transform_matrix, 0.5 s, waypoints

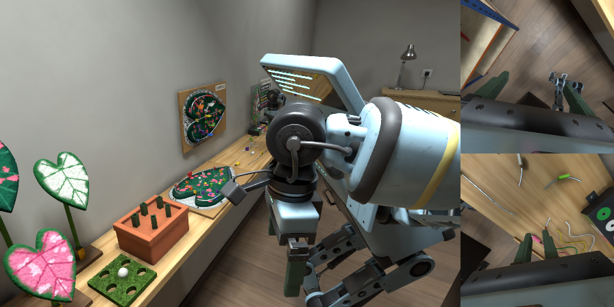R 190 -725 911, 1 1 -100, 43 -90 -1, 22. L 406 439 1080, 0 0 -100, 0 -100 0, 110. Base. Camera 502 732 1390, -4 -91 -41, -100 4 0
right matrix: 0.902 0.432 0.011 0.190 0.431 -0.902 0.011 -0.725 0.015 -0.005 -1.000 0.911; gripper: 0.022
left matrix: 1.000 0.001 0.000 0.406 0.001 -1.000 -0.001 0.439 0.000 0.001 -1.000 1.080; gripper: 0.110
base: 0.000 0.000 0.000

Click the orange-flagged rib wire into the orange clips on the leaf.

right matrix: 0.948 0.318 0.002 0.175 0.318 -0.948 -0.004 -0.756 0.000 0.005 -1.000 0.871
left matrix: 1.000 0.001 0.000 0.407 0.001 -1.000 0.000 0.439 0.000 0.000 -1.000 1.081
